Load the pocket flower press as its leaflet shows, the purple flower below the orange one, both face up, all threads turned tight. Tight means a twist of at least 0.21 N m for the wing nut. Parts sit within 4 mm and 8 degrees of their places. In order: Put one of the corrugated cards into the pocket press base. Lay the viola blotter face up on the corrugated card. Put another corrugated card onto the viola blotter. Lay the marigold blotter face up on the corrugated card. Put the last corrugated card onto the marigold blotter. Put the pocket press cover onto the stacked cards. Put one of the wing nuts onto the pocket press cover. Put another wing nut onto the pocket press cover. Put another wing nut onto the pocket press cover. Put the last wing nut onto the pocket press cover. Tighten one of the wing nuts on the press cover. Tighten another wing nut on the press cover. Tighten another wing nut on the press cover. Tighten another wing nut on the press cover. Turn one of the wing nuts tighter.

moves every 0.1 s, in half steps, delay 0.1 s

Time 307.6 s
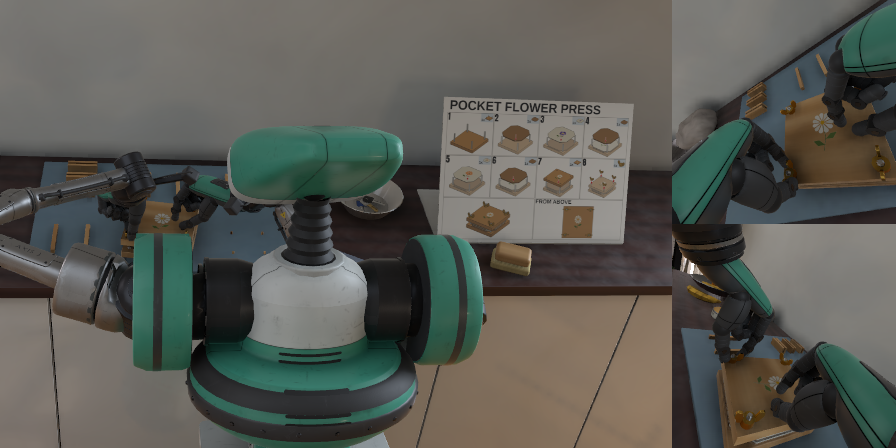C536 R461776613450587502429458556000t515537624i516558625m506544575r490540566l478539559e548788544 L438775602500600499533499405002t516465623i516440624m506456573r490460565l479461559e391717513

L501502502501536498500t501479491i504522491m500500497r500500497
L501502502499536498500t498485494i503518493m500500497r500500497l501499498
L503502503499538498500t495489496i502514495m500500497r500500497l500500498
L503502503500538500500t492496499i501509498m500500497l500500498
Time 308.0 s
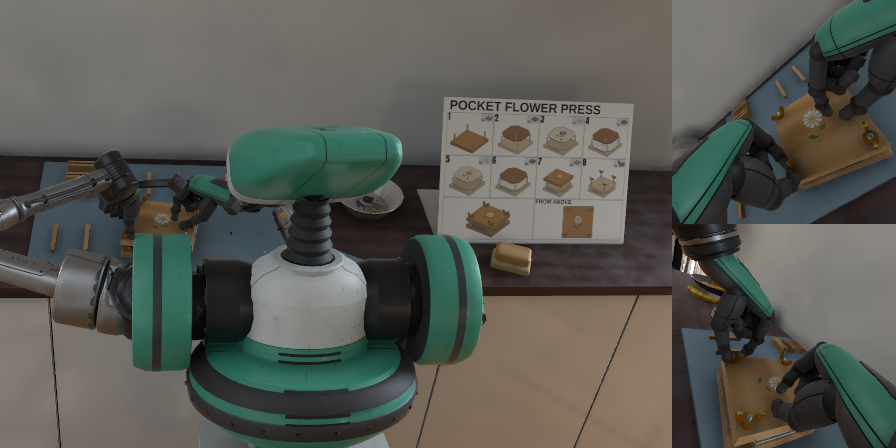C536 R461776613451587502429458556000t515537624i516558625m506544575r490540566l478539559e548788544 L437775602500600499510499401000t521463623i516441625m506456570r490460562l479460556e390719509

Rt494479502 L504502501500536500500t495498500i501505499r500499499l500499499
Rt495479502 L506504502499538498500t494497499i501506498m500500501r500499501l500500501
L506504502499538498500
L506504502499538498500
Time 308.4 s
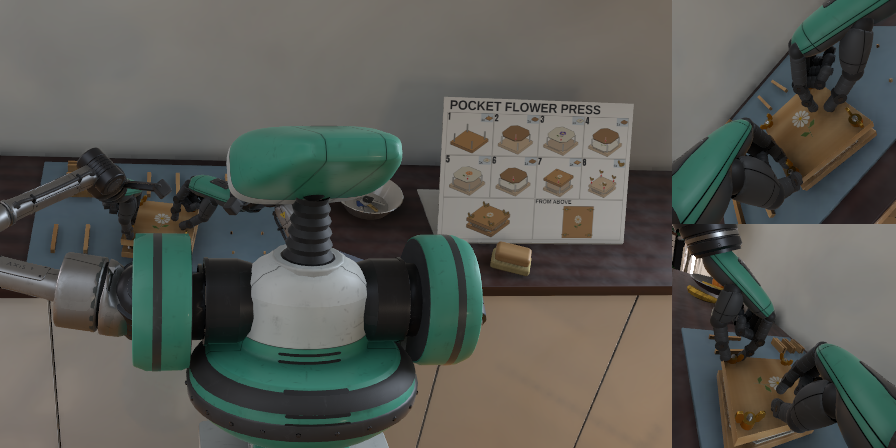C536 R461776613451587502429458556000t515536624i516558625m506544575r490540566l478539559e548788544 L437775603500600500481500402001t523464623i515439625m507456568r490459561l479460555e390721506

L506504502498536499500t492495499i501508498
L508504500498524499500t492494499i501509498e499492504
L508504500t492493498i502510497
R501522502 Lt491496499i501507498
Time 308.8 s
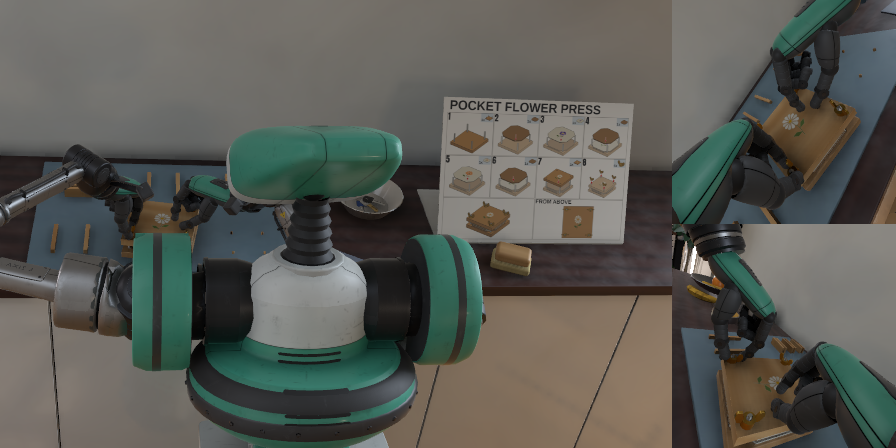C536 R461776613451587502429458556000t515536623i516558625m506544575r490540566l478539559e548788544 L437775603500600500463500407001t525464624i515440625m507456569r490459561l479460555e390721506

hold
L506504500498506499500m500500501
Rt494480503 L506504500498518499500t491495499r500500501
L507504498498530499500
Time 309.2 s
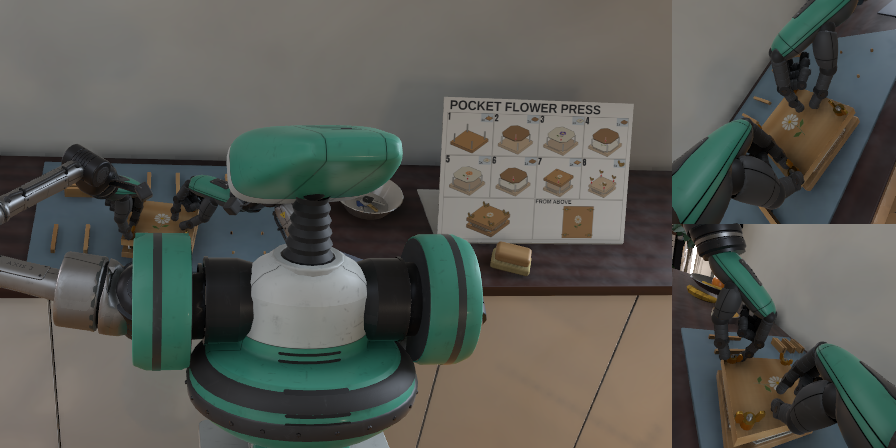C536 R461776613451587502429458556000t515536623i516558625m506544575r490540566l478539559e548788544 L437775603500600500460500408001t525465624i516440625m507456569r490459561l479460555e390720506

Rt494481503 L507504498499536498500i501508498
L508506500499536498500
Rt495482503 L508504500498526499500t491494498i502510497m500500499r500500499
Lt490492498i502510497l500499499
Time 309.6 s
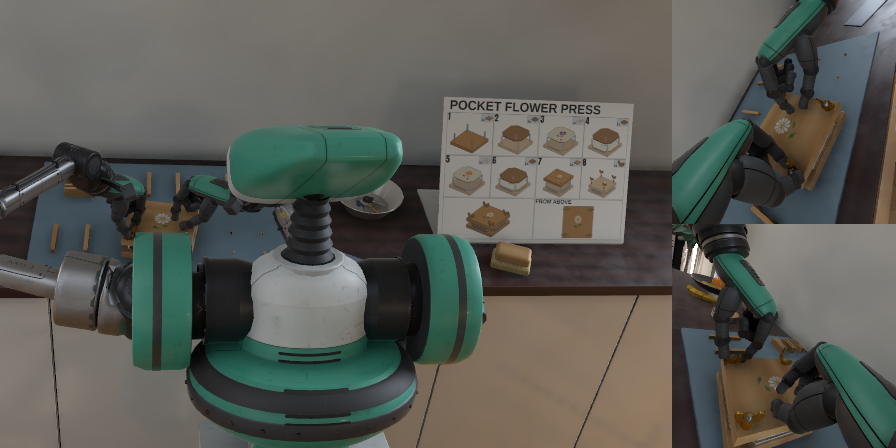C536 R461776613451587502429458556000t515536624i516558625m506544575r490540566l478539559e548788544 L437775603500600501443501418001t526464624i515440625m507456570r490459562l479460556e390720507

Lt489494498i501509497m500500498r500500498
Rt494483503 Lt489495499i501507498m500500499
L507506496498506499500
L507506496498518499500i501508498
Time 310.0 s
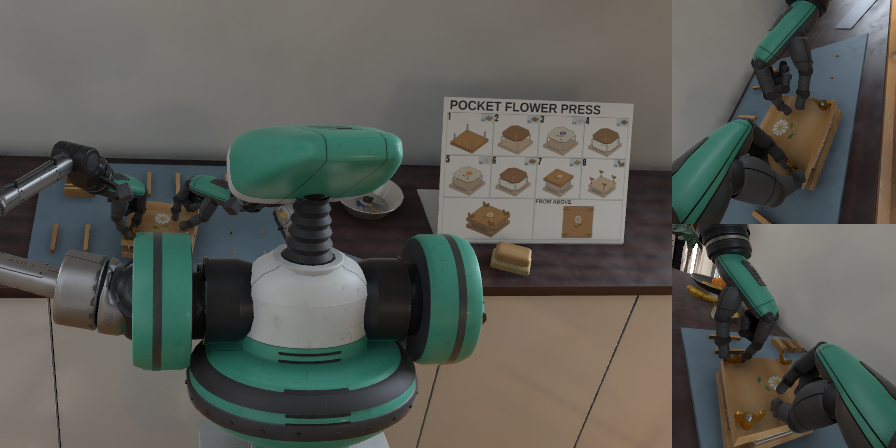C536 R461776613451587502429458556000t515537624i516558625m506544575r490540566l478539559e548788544 L437775603500600501439500420001t527464624i515440625m507456568r490459560l478459555e390720508

L507506498496532499500t489493498i502509497
L509506498496540499500t488492498i502511497m500500499
L509506496496538499500t487492498i502512496m500500498r499499499l501500499
L510506494496526499500t485491498i502513496m500500497r499499498l501500498
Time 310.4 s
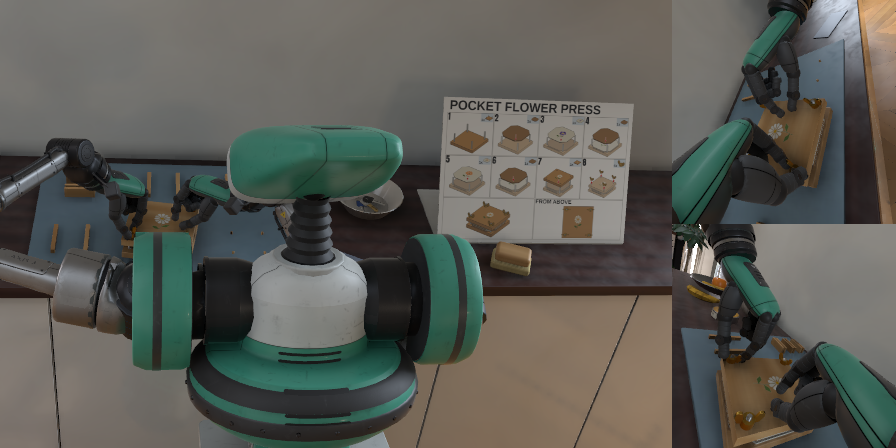C536 R461776613451587502429459556000t515537624i516558625m506544575r490540566l478539559e548788544 L437775604500600501425500433000t532462623i515440626m507456568r490459560l478459555e391720510

Lt484491497i503514495r500499498l500499498
Lt483492498i502513496m500499498r500499498l500499498
R499520502 Lt483498500i502510497m500499498r500499498
L508506492498504499500t483499501l500500499
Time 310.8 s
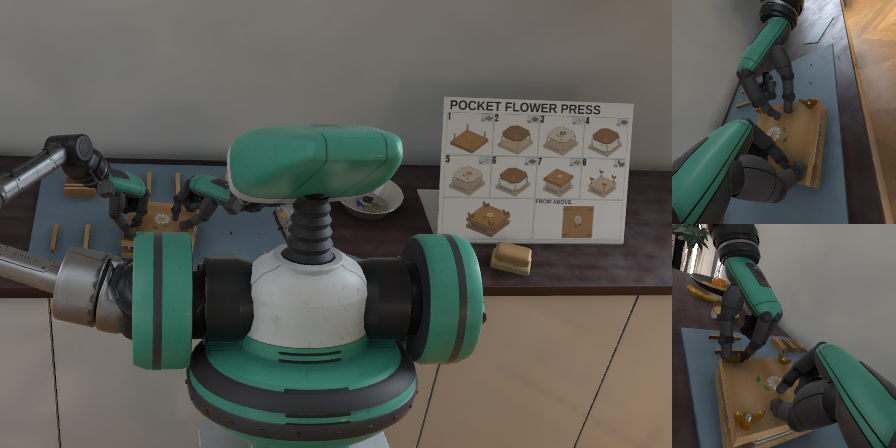C536 R461776613451587501429459556000t516537624i516558625m506544575r490540566l478539559e548788544 L437775604500600500422500438000t534457621i516442625m507455565r490458557l478458552e391719512

L511506491498492499500i502509497
L511506489498478499500t482501501i501507497e497498482
Re503508497 L511508491498470499500t483502501i501506498
L510506492500468500500t489503502i501505499m500500501
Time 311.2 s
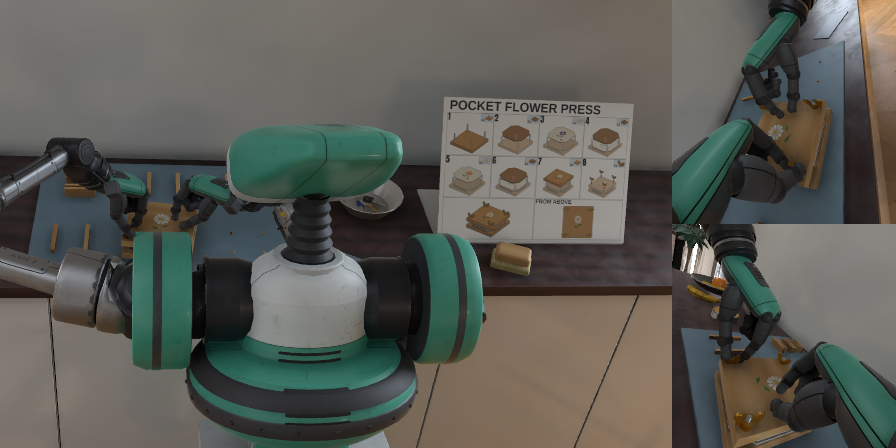C536 R461776613451587501428459556000t516536624i516558625m506544575r490540566l478539559e548787544 L437775604501600500430500429000t532458622i516442625m507455564r490457557l478459551e391719511

L508506494500468500500t489504502i500502499m500500502r500501502l501500501e495504482
L507506496500468500500t489506502i500499500m500503505r500501504l501501503e498496485
L507504496500466500500t489513502i499491500m499501508r500502508l500501505
L507500498500468500500t488509502i499496500m499500504l500501504
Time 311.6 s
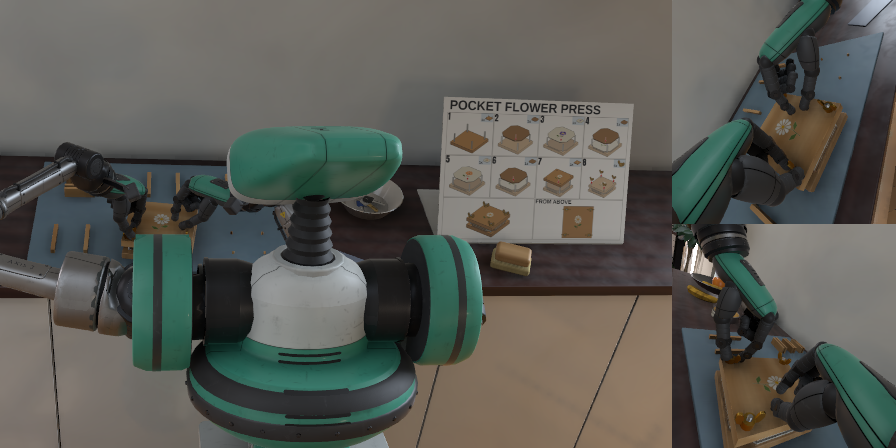C536 R461776613451587501428459556000t515537624i516558625m506544575r490540566l478539559e548788545 L437775603501600500450500413000t527461623i516441625m507457567r490459560l479459554e390720507

L504494499498480499500t488515502i499491500m500500502r500501505
R501522504 L504484501t488512500i500492500m500500502l500500502
Rt494482502 L499474502t490511500i500493500
Rt494481502 L497472503499500502500t493506499i500498500m500500502
